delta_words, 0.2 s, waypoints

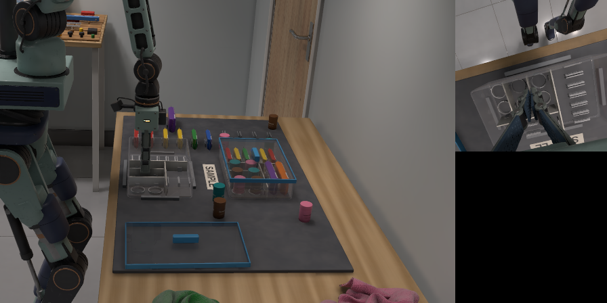R -164 769 1594, 1 100 0, -12 0 99, 2. Base. Camera 822, 3 41 91, 100 -8 0

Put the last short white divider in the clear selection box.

R up 1 open 15 B500500500
